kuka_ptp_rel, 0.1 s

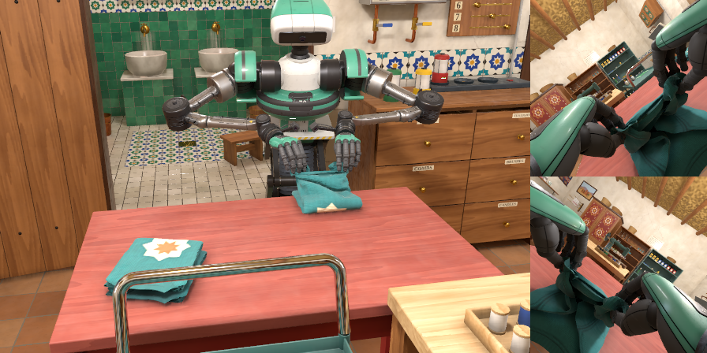R joints 70 55 -77 127 -1 -46 75, 548 -44 86, 54 27 -80, 72 34 60, 2, tips 16 43 123, 22 59 126, 4 60 125, -12 54 121, -28 56 109. L joints 74 54 -84 132 -7 -71 87, 537 86 82, 60 -8 -80, -79 9 -60, 0, tips 15 -47 122, 22 -60 126, 4 -56 125, -12 -52 121, -28 -54 109. Torso joints 175. Base. Camera 2034 -194 644, -93 3 -36, 4 100 -1

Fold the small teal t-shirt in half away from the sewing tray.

R: PTP_REL {A1 -2.05, A2 0.23, A3 -0.67, A4 0.08, A5 -7.18, A6 0.30, A7 3.18}
R: GRIP(0.0)
R: SET_thumb({thumb_x 0.1, thumb_y 2.2, thumb_z -0.7})
R: SET_index({index_x -0.4, index_y -1.2, index_z -0.4})
R: SET_middle({middle_x 0.5, middle_y -1.2, middle_z -0.3})
L: PTP_REL {A1 -1.40, A2 -0.32, A3 -1.60, A4 -0.41, A5 -5.77, A6 -0.50, A7 1.57}
